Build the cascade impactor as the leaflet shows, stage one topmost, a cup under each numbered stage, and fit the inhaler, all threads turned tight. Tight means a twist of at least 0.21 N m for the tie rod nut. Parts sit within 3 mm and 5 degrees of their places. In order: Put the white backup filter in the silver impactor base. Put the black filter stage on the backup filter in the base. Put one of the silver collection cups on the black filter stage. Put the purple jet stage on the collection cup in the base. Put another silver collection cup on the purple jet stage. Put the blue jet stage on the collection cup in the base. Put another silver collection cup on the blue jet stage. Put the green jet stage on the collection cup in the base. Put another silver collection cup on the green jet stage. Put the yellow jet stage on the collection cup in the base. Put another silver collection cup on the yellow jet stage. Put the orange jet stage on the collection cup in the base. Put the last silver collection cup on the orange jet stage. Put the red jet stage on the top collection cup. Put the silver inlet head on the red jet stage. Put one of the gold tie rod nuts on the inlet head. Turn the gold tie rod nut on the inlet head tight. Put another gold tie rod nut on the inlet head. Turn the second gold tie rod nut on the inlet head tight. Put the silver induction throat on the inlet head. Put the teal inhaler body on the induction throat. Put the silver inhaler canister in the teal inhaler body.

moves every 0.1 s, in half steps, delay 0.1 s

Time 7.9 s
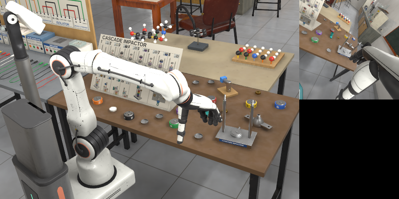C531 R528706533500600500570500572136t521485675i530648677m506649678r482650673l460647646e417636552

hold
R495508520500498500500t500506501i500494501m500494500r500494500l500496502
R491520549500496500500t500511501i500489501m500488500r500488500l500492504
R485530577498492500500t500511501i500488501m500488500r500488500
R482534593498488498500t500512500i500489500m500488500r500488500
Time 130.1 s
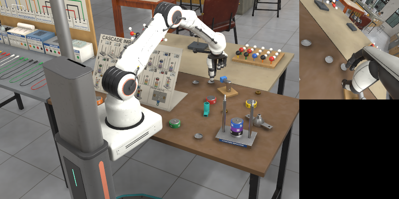C531 R573752727499600498522502597044t522534676i533600678m509600678r486557594l470556584e511628631

R502532558
R502534526504504496500
R501522508
hold
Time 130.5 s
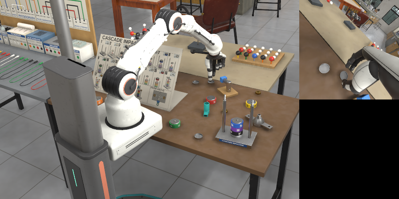C531 R574757733500600499525501597044t522534676i533600678m509600678r486557594l470556584e512635637

hold
hold
hold
hold
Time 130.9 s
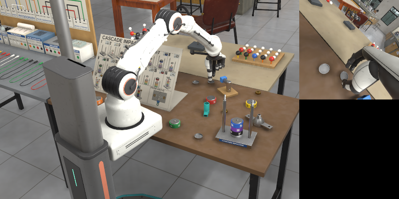C531 R574757733500600500525500597044t522534676i533600678m509600678r486557594l470556584e512635636

R500500496
hold
hold
hold
R502520498
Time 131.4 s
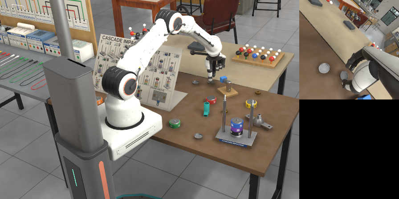C531 R574758733500600500525500597044t522534676i533600678m509600678r486557594l470556584e512635636

R502538498500500502500t500501500i500498500m500498500
R500538496t500507500i500492500m500492500
R500522498t500511500i500489500m500488500
R500508498t500510500i500488500m500488500
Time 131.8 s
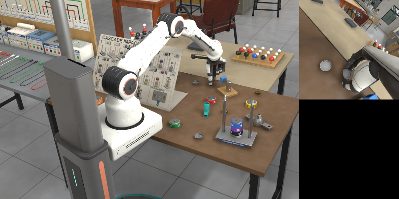C531 R574765733499600500525500597033t522539676i534593678m509593678r486557594l470556584e514640638

Rt500499500i500500499m500501500
Rt500503499i499500499m500501499r500500498l500500498
Rr500500496l501500496
Rt500506499i500497500m500497499r500500496
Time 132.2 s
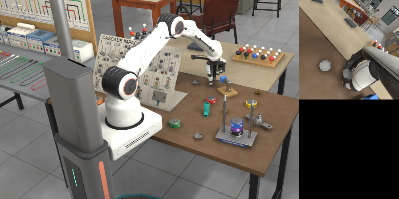C531 R574765733500600500525500597033t522538677i533594678m509593678r486557592l470556583e514640638

Rr500500496l501501496
Ri500496499r500500496l501501496
Rr500501496
Rr500501496l500501497
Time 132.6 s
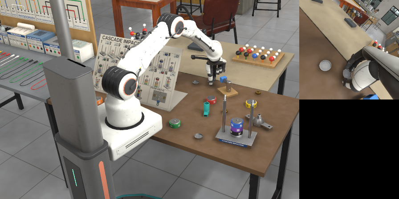C531 R574765733500600500525500597032t521539677i534593678m509592678r486557587l470557578e514640638

hold
R498500498r499501497l500501498
R498484494
R497466488t501505499r499502498
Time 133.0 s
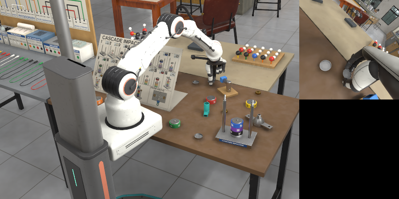C531 R574764732499600499525501597032t521539677i534592678m509592678r486558583l469558575e513639638

R499456462502494500500
R496460434500488500500
R498466408500488500500
R497470398500488502500
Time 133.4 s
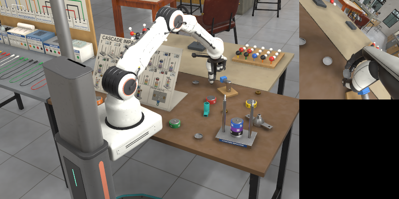C531 R574755720501600501519499598032t522539677i534592678m509592678r486559583l469558575e512628630

R499474392500486502500
R501474392498486502500
R505476390498488502500
R507476392498488504500
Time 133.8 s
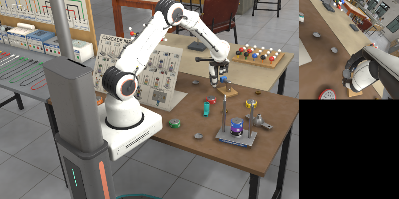C531 R574750697501600501510498600032t522539677i534592678m509592678r486559583l469558575e512617617

R509478392496488504500
R509478392496488504500
R509478390498488502500
R511476393498488502500
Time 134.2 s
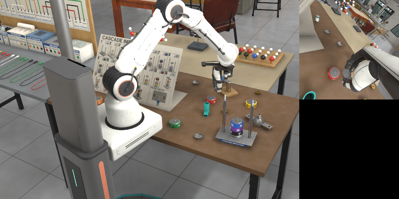C531 R577744671501600502500498600032t522539677i534592678m509592678r486559583l469558575e513611606

R511476393496488504500
R511478391496488504500
R511478391498488502500
R509478390498488502500
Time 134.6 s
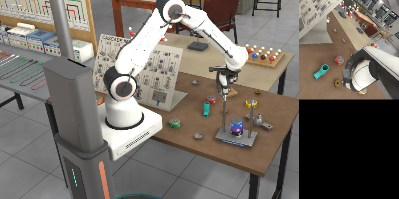C531 R579740648501600502491499600032t522539677i534592678m509592678r486559583l469558575e513607595

R511478391496488502500
R511478393496488502500
R511478391496488504500
R511478393498488504500
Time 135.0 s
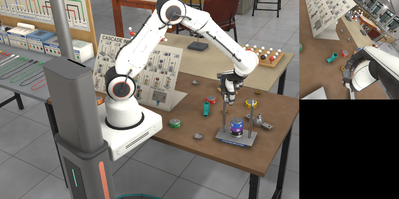C531 R582735625500600501482499598032t522539677i534592678m509592678r486559583l469558575e513606585

R511480391496488502500
R509482390496488502500
R509486398496488502500
R508496412498488502500
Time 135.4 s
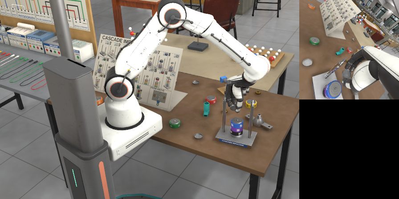C531 R584732605501600501474499597032t522539677i534592678m509592678r486559583l469558575e514606576

R504512442498490502500
R502524468
R499518488
hold
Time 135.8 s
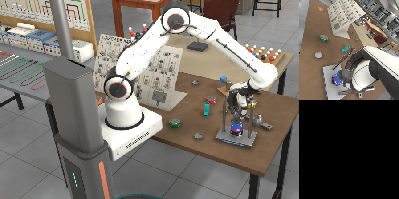C531 R584735596500600501470499595032t522539677i534592678m509592678r486559583l469558575e517609573

hold
R498498500498500500500
hold
hold
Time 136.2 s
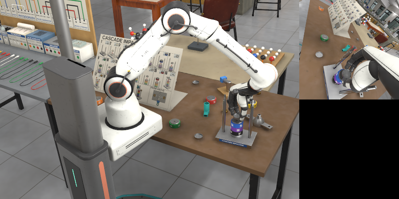C531 R584735596500600500470500595032t522539677i534592678m509592678r486559583l469558575e517609573

R498504500
R496510502
R496510502
R496508502
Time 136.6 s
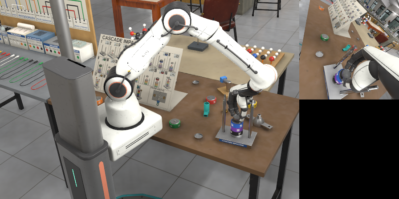C531 R584737596500600500470500595032t522539677i534592678m509592678r486559583l469558575e518610573

R498506500
R498504500t501507499m500498500
hold
R498500500
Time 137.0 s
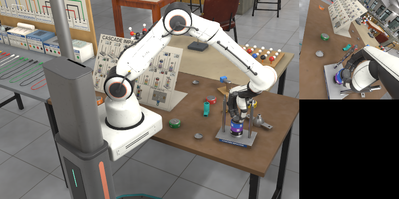C531 R584738596500600500470500595032t522539677i534593678m509592678r486559583l469558575e518610573

hold
hold
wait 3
R496498502
hold
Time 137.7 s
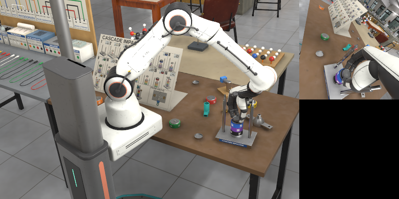C531 R584738596500600500470500595032t522539677i534593678m509592678r486559583l469558575e518610573

hold
hold
Rt500503499i500499500m500499499
R498496500t500501500i500499500m500499500l500500501
R498494500t500499500i500501500m500501500l500500501
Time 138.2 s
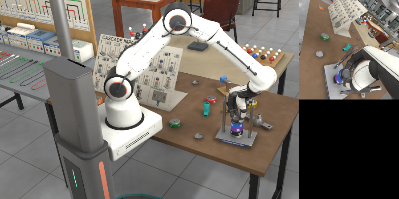C531 R584738597500600500470500595033t522539677i534593678m509593678r485559583l469558575e518610573

R498490502t500498500i500502500m500502500l501500500
R496464504t500498500i500503500m500503500l501500500
R493434508t500501500i500499500m500500499
R486414523500496500500t500496500i500505500m500506500r500499503l500499502
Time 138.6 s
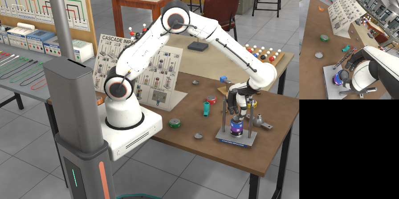C531 R584731597500600500470500596037t522537677i534595678m509595678r485559583l469558575e514607574

R475408540498492502500t500491500i500510500m500510500r500500505
R464408552498490502500t500488500i500513500m500513500r500499506l501497505
R452414553500490502500r500500505l501498505
R439432546500492502500
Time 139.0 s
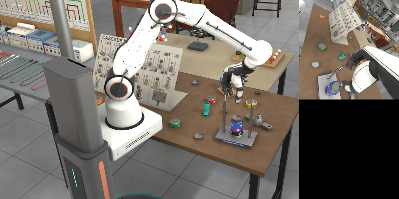C531 R577711607500600499464501593059t522526677i534607678m509607678r486558589l469555580e502598579

R427454541500492502500r500500503l501500502
R419488535502492502500t500499500r500500503l501500503
R414518528502490502500
R412544524502490502500r500499502
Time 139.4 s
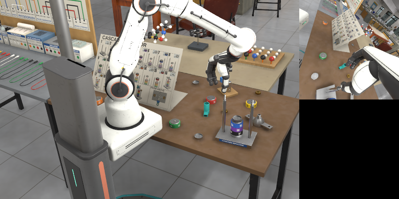C531 R560708615501600499458501591062t522525677i534608678m509608678r486558592l470555584e489592581

R414562522502492502500
R414568522500492502500r500499501
R412568522500490502500
R412564522502490502500
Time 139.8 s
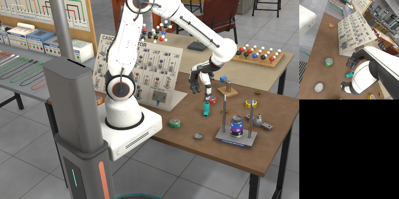C531 R541722621500600498452501588062t522525677i534608678m509608678r486557594l470555584e484590583

R414564522502490500500
R416566524502490500500
R420570527502490500500
R428574527502490500500
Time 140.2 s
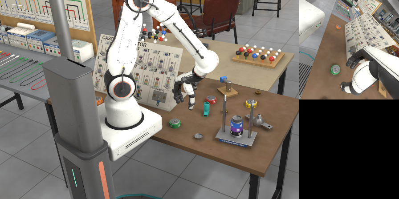C531 R523737626500600498446501584062t522525677i534608678m509608678r486557594l470555584e485591586

R438578528502492500500
R461570519504494500500
R481556509
R494530502
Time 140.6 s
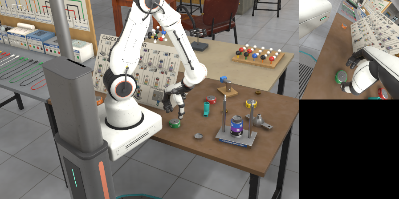C531 R513754631499600499442501581062t522525677i534608678m509608678r486557594l470555584e495596592

R498510500
hold
hold
R500498500500500500500
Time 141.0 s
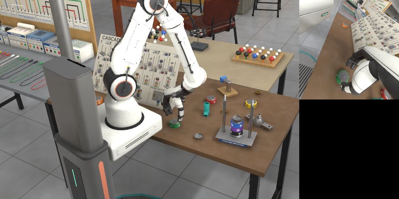C531 R513754631500600500442500581062t522525677i534608678m509608678r486557594l470555584e496596592

hold
R502514500496500502500
R504540500492500505500
R504550500490500505500t500506500i499494500m500495500
